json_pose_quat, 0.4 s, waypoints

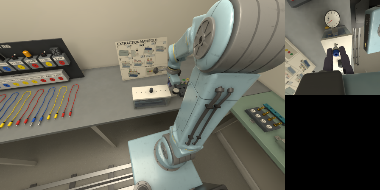R 390 -106 176, 0 0 -100, -99 14 0, 17. Base. Head -15 52. Camera 12 165 608, 60 -16 -79, -26 -97 0
{"arm": {"position": [0.390, -0.106, 0.176], "rotation": [0.000, 0.657, -0.754, 0.001], "gripper": 0.017}, "base": [0.000, 0.000, 0.000], "head": [-0.262, 0.906]}

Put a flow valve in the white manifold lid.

{"arm": {"position": [0.389, -0.089, 0.167], "rotation": [0.001, 0.655, -0.756, 0.001], "gripper": 0.011}}
